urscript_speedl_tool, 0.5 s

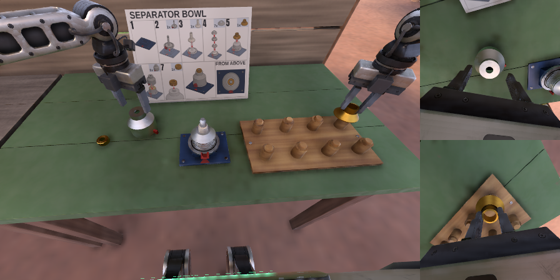R 427 326 385, 0 100 0, 89 0 -46, 32. L -225 320 387, 0 100 0, 93 0 -36, 76. Base. Head -3 52. Camera 424, 0 78 62, 100 0 0

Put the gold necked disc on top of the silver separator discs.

speedl(in_tool([-0.132, -0.169, -0.057, 0.00, 0.00, 0.00]), a=5) # right
rq_move(202) # right
speedl(in_tool([0.000, 0.000, 0.000, 0.00, 0.00, 0.00]), a=5) # left
rq_move(78) # left
set_base([0.000, 0.000, 0.000])
set_head([0.00, 0.00])
